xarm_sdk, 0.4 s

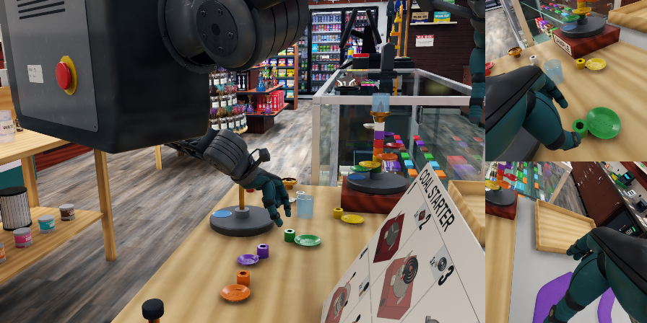R 404 -399 339, 0 0 -100, 100 0 0, 96, tips 15 -12 123, 21 106 124, 4 106 125, -13 107 122. L 414 10 58, 14 -37 -92, -94 -34 -1, 27, tips 15 -18 124, 15 -76 125, 6 -44 75, -10 -40 66. Base. Camera -326 -595 437, 69 68 -25, 70 -71 -2
right.set_servo_cartesian([404.0, -398.8, 339.2, -180.0, 0.0, 90.0])
right.set_gripper_position(850)
right.move_thumb(14.9, -12.0, 123.1)
right.move_index(21.1, 105.6, 124.2)
right.move_middle(3.9, 106.3, 125.3)
right.move_ring(-12.5, 106.7, 121.6)
left.set_servo_cartesian([414.0, 10.0, 58.0, -179.6, -23.4, -70.5])
left.set_gripper_position(243)
left.move_thumb(15.1, -17.5, 124.3)
left.move_index(15.2, -76.3, 125.2)
left.move_middle(6.4, -43.5, 74.7)
left.move_ring(-9.8, -40.1, 66.4)
base.move(0.0, 0.0, 0.0)

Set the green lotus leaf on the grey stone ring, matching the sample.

right.set_servo_cartesian([403.9, -398.6, 339.5, -180.0, 0.0, 90.0])
left.set_servo_cartesian([416.7, 0.1, 35.9, -179.8, -24.1, -70.4])
left.set_gripper_position(191)
left.move_thumb(15.1, -21.5, 124.3)
left.move_index(15.2, -72.8, 125.2)
left.move_middle(6.4, -42.8, 74.1)
left.move_ring(-9.8, -40.1, 65.4)
